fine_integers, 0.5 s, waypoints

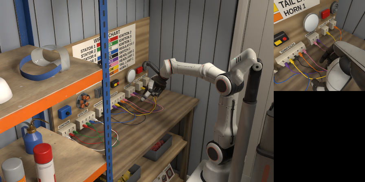R 617 -145 120, 33 48 -81, 47 -83 -29, 41, tips 22 24 171, 21 109 171, 9 62 105, -14 57 94, -30 55 85. Base. Camera -291 1284 1011, 50 -74 -45, -83 -56 1
61714,-14497,11996,-25922,-5662,-6252,4059,2155,2353,17053,2113,10929,17138,926,6156,10489,-1395,5698,9367,-3011,5513,8461,0,0,0

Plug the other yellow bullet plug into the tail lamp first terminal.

57886,-5564,14945,-24054,-8297,-5692,4026,2150,2347,17050,2138,10860,17131,923,6161,10463,-1404,5709,9348,-2973,5508,8457,20,-10,3
